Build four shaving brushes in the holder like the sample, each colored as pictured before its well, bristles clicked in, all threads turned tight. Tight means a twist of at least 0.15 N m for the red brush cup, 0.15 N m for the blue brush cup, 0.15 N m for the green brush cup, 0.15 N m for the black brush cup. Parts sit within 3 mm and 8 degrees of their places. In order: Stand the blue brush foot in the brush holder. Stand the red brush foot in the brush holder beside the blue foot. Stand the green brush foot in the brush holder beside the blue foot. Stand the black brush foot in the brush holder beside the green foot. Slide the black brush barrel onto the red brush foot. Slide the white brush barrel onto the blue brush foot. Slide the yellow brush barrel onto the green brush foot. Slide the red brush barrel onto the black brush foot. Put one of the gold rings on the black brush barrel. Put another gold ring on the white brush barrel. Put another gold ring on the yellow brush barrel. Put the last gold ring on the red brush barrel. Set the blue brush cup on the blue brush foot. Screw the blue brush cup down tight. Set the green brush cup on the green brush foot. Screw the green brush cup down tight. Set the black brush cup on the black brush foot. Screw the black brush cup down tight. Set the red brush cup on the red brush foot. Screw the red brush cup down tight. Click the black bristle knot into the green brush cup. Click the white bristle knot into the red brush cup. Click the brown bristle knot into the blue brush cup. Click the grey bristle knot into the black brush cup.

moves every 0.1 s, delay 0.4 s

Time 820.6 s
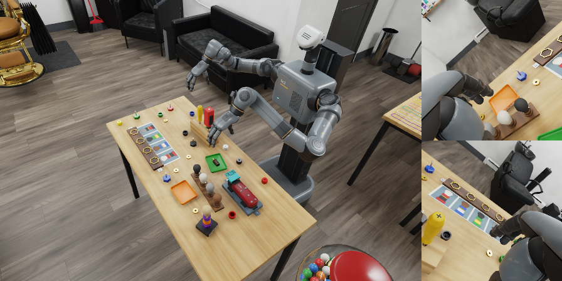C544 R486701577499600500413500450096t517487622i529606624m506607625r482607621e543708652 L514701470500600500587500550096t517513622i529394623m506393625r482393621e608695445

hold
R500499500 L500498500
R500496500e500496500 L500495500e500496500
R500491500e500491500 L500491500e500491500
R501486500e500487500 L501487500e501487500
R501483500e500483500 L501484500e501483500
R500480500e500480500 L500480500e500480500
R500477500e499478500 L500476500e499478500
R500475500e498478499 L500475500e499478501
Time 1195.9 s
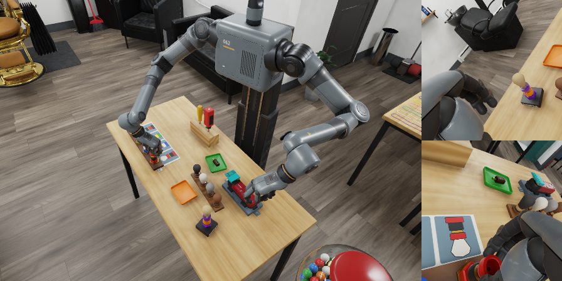C544 R429742484490599503595511470023t515526623i525565624m506567624r487541559e441660562 L545692383500600500599500516058t517490624i527416625m506415625r487460566e634650445

R500502499500558500500e547529520
R499502500500559500500
R499502501500559500500
R499502501501558501500
R499502501501558501500
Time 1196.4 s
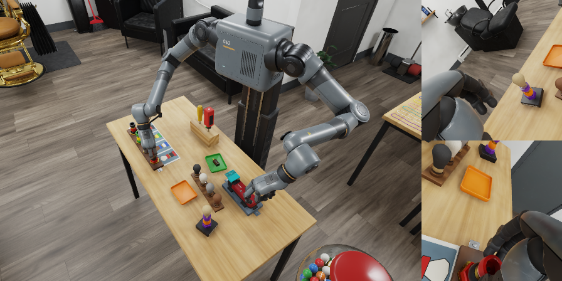C544 R429742484499599511518511402023t515526623i525565624m506567624r486542556e452665581 L546692383500600500599500516058t517490624i527416625m506415625r487460566e634650445

R499502502501555500500
R500502502501534500500t511547474r500501500
R501502501502513500500
hold
R501501501501500500500
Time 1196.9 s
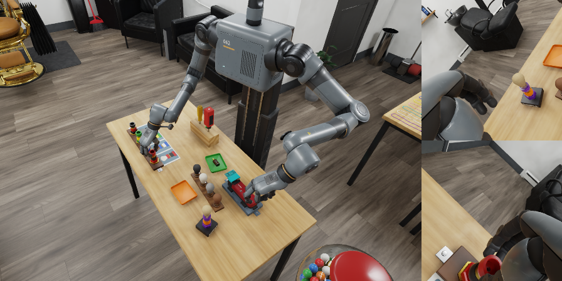C544 R428742484508599506429510431023t515526623i525565624m506567624r486542556e485684576 L545692383500600500599500516058t517490624i527416625m506415625r487460566e634650445

hold
Rt504537484i498481493m500480491
R501500500500499500500t501513497i499493499m500493498
R501499500500498500500t500499500i500501500m500501500
Rt500499500i500501500
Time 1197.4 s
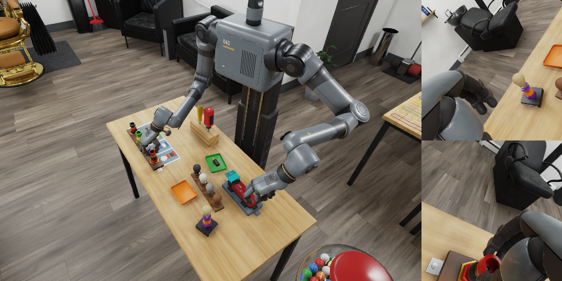C544 R428742484510599503407510466023t518527623i525566624m506567624r486543556e492686569 L545692383500600500599500516058t517490624i527416625m506415625r487460566e634650445

R500499500500499499500t500499500i500502500m500501500
Rt500499500i500502500m500502500
R500499500500496500500t500495500i501505500m500505500r500499502
R500499499500477500500t499491500i501510500m500510500r500499505
R501500499500457500500t499494500i501507500m500507500r500499505e463486531
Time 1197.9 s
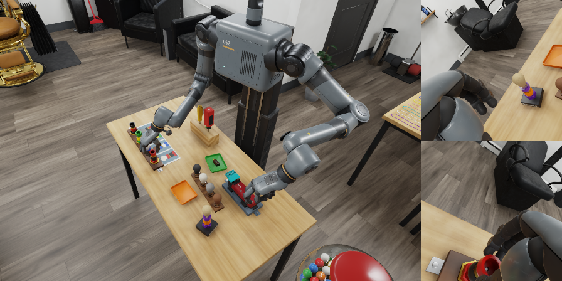C544 R428742484509600503407510464028t518524623i525568625m506569625r486543556e492686570 L545692383500600500599500516058t517490624i527416625m506415625r487460566e634650445

R501500500499447500500t499498500i500503500m500502500r500499505
R501500500499444500500r500499505
R501499500499442500500r500499504
R501499500499442500500r500499503
R500499501499443500500e444463490
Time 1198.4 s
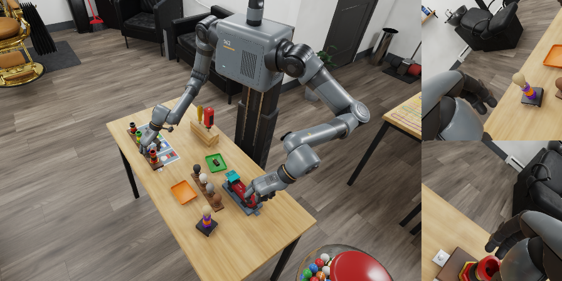C544 R429742484508599507424511436044t517516624i526577625m506577625r487542560e485683576 L546692383500600500599500516058t517490624i527416625m506415625r487460566e634650445

R499499501499443499500
R500499501499443499500
R500499501499443499500
R501499501500443500500
R501498500500442500500
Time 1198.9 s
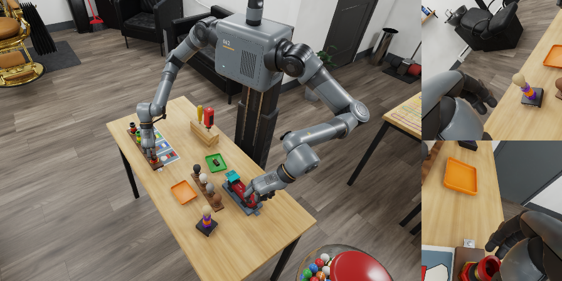C544 R429743484497599511518511402042t517517624i526576625m506576625r487540566e453665582 L545692383500600500599500516058t517490624i527416625m506415625r487460566e634650445

R500499501500442500500
R499499501500442500500
R499499501500442500500
R498499501500442500500
R498500501500442500500
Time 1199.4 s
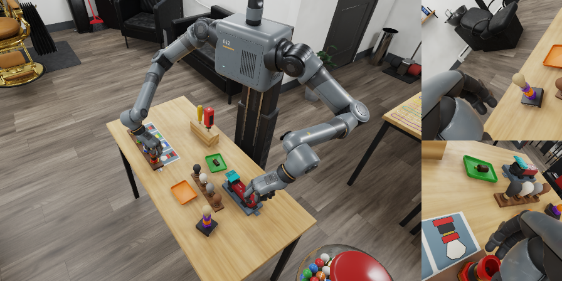C544 R429742485490599504591511459042t517517624i526576625m506576625r487540566e440659563 L545692383500600500599500516058t517490624i527416625m506415625r487460566e634650445

R499500500501446501500
R500499500501466501500
R500499500500488500500
R499500500500498500500
hold
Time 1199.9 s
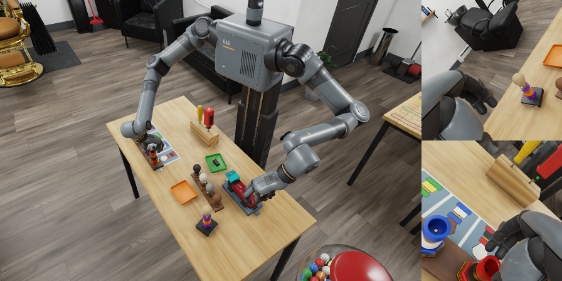C544 R428742485493599491572511568042t517517624i526576625m506576625r487540566e438656546 L545692383500600500599500516058t517490624i527416625m506415625r487460566e634650445

R500500500t500503500i500497500m500497500
R500500500500502500500t500505500i500495500m500495500
R500500500500503500500m500495500
Rt500504500i500495500m500495500
R500500500500501500500t500504500i500495500m500495500
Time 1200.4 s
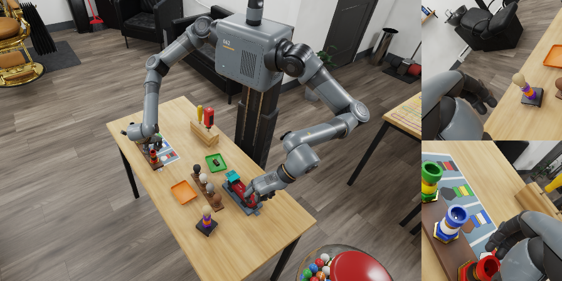C544 R428742485495599490548511587042t517517624i526576625m506576625r487540566e438655544 L545692383500600500599500516058t517490624i527416625m506415625r487460566e634650445

R500500500500501500500t500504500i500495500m500495500
Rt500499500i500495500m500495500
R500500501500501500500t500501500i500499500m500499500
Rt501520495i499492498m500491497r500500499
R500500500t504540484i499483494m500483492r500500497
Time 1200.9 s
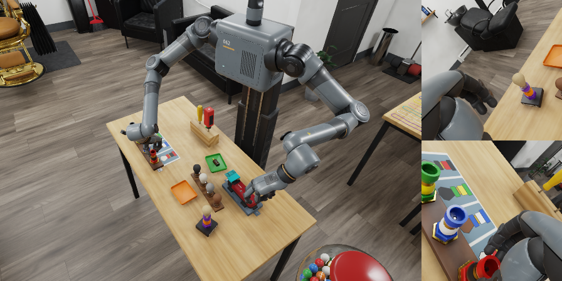C544 R428742485495599491551511586030t517523624i526569625m506569625r487540566e438655544 L545692383500600500599500516058t517490624i527416625m506415625r487460566e634650445

R500500500500504500500t507550474i498475490m500476487
R501501499500522500500m500475487r500500497
R501503499500542500500t507545477m500474487r500500497
R502503499500553500500t506539482i498478492m500477489
R501503499500558500500t506541480i498477491m500476488r500500497
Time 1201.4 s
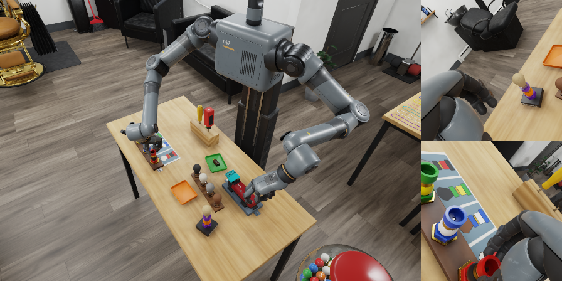C544 R428742485495599491552511585025t517525623i525566625m506567625r487540566e438655544 L545692383500600500599500516058t517490624i527416625m506415625r487460566e634650445

R501503499500559500500t507546476i498475490m500474487e503505533
R501503499500559499500t508548474i498474489m500473486r500501497
R501503498500559499500
R500503498500559500500r500501498
R500503499500559500500r500501499
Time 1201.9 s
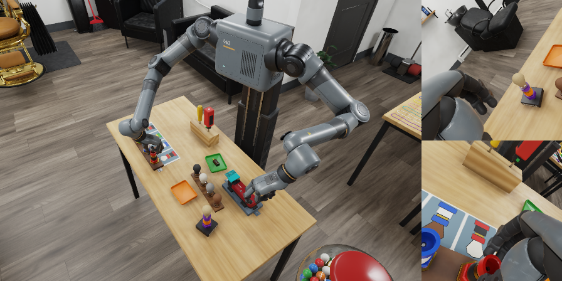C544 R428742485490599497596511527023t516527623i525566624m506567625r487540561e439658551 L546692383500600500599500516058t517490624i527416625m506415625r487460566e634650445

R499503499500559500500
R499503499500558500500
R499503499500557500500e537522527
R500503499500558500500
R500502500500558500500
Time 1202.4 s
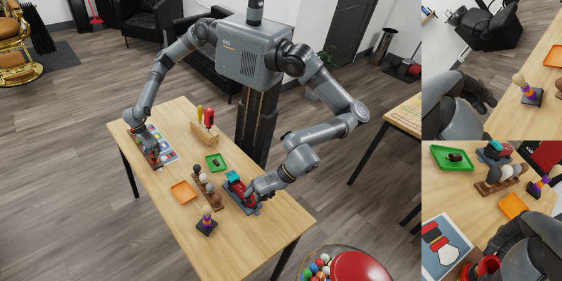C544 R429742484492599507576511435023t516527623i525565624m506567625r487541557e444661573 L546692383500600500599500516058t517490624i527416625m506415625r487460566e634650445

R499502501501559500500
R499502501501559501500
R499502501501558501500
R500502502501555500500
R500502502501535500500
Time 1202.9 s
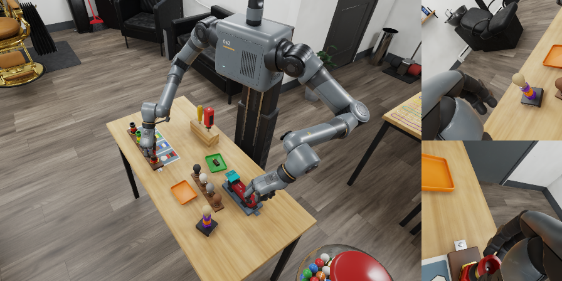C544 R428742484504599509468510406023t516527623i525565624m506567624r487542557e465673584 L545692383500600500599500516058t517490624i527416625m506415625r487460566e634650445

R501502501501512501500
R501502501501502500500
R501502501
hold
hold
